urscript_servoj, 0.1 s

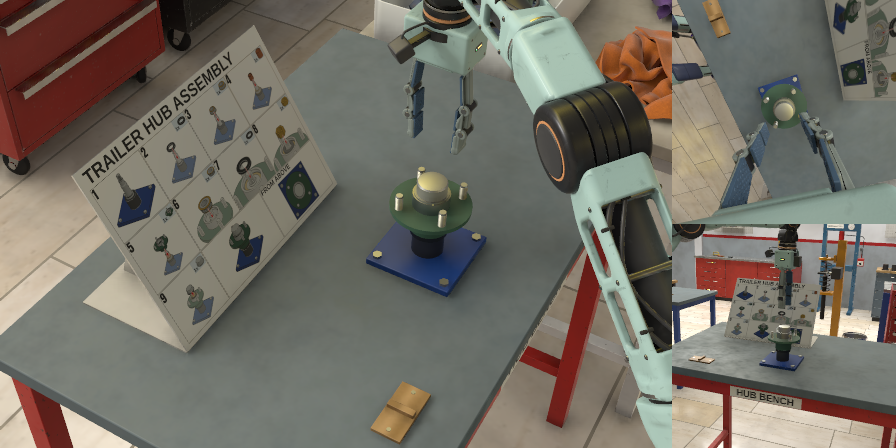R joints 32 45 -13 45 9 90 51, 528 -388 242, 0 -1 -100, 100 -4 0, 56. Torso joints 335. Base. Camera 81 619 1076, 38 -63 -68, -85 -52 0
servoj([0.5664, 0.7935, -0.2313, 0.7903, 0.1633, 1.5648, 0.8836])
rq_move(151)
set_torso([0.335])
set_base([0.000, 0.000, 0.0000])

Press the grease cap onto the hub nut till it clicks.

halt
